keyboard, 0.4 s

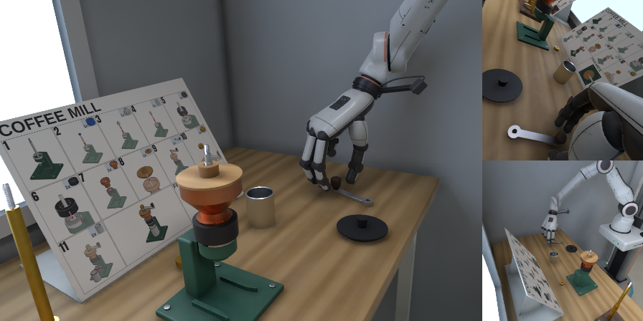R 186 354 795, 0 100 0, -96 0 -27, 43, tips 22 35 176, 34 99 178, 9 98 178, -14 57 94, -30 55 85. Base. Camera 1168, -3 35 94, 100 8 0

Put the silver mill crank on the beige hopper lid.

> x10 thumb 0 5 0 index 0 -5 0 middle 0 -5 0
